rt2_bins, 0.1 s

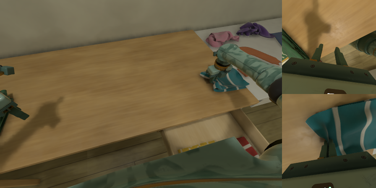R 478 -560 823, 0 -14 -99, -1 -99 14, 4. L 419 350 992, 0 1 -100, -71 -71 0, 39. Base. Head -15 56. Camera 124 -19 1395, 54 -14 -83, -26 -97 0

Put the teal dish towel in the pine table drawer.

0 128 127 136 128 128 128 248 128 128 128 128 128 128 164 128 128 128 128 128
